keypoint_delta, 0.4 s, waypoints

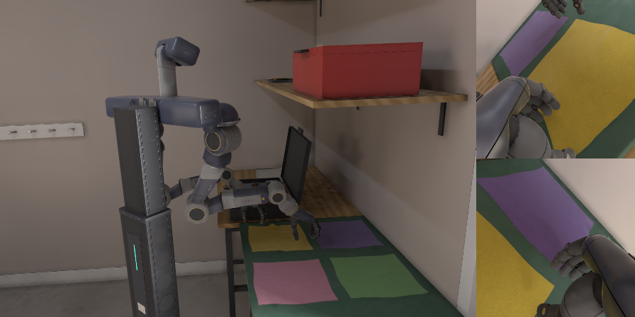R 235 668 1344, 3 100 2, 95 -4 30, 49, tips 15 16 125, 21 80 126, 3 80 126, -13 82 122, -29 83 110. L 42 673 1520, 4 100 0, -97 4 25, 55, tips 15 -12 124, 21 -83 125, 4 -82 125, -12 -79 122, -28 -83 110. Base. Camera 721, -1 25 97, 100 4 0

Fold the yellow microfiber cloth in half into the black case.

R411473507485499486503503503t500493499i499504499m500504499r501504499l501503499 L586470513484496496496503504t500503500i500498500m500497500r500495499l500496499
